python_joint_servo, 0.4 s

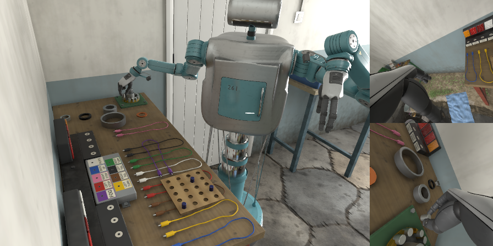R joints -48 12 87 100 66 -59 -45, -45 -704 932, -16 -30 -94, 83 -56 4, 3, tips 15 34 124, 16 60 125, 6 44 63. L joints 83 50 -42 113 65 -107 46, 489 265 1214, 0 0 -100, -100 0 0, 96, tips 15 12 123, 21 -106 124, 4 -106 125. Torso joints 355. Base. Camera 1286 83 1578, -84 -25 -49, -30 95 3
right.servo_j([-0.844, 0.206, 1.523, 1.750, 1.151, -1.023, -0.783])
right.gripper.move(0.003)
right.move_thumb(0.015, 0.034, 0.124)
right.move_index(0.016, 0.060, 0.125)
right.move_middle(0.006, 0.044, 0.063)
left.servo_j([1.450, 0.865, -0.726, 1.971, 1.128, -1.864, 0.810])
left.gripper.move(0.096)
left.move_thumb(0.015, 0.012, 0.123)
left.move_index(0.021, -0.106, 0.124)
left.move_middle(0.004, -0.106, 0.125)
torso.move(0.355)
base.move(0.000, 0.000, 0.000)

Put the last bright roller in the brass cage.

right.servo_j([-0.833, 0.187, 1.523, 1.668, 1.182, -0.983, -0.874])
right.gripper.move(0.000)
right.move_thumb(0.015, 0.045, 0.121)
right.move_index(0.018, 0.049, 0.121)
right.move_middle(0.006, 0.045, 0.063)
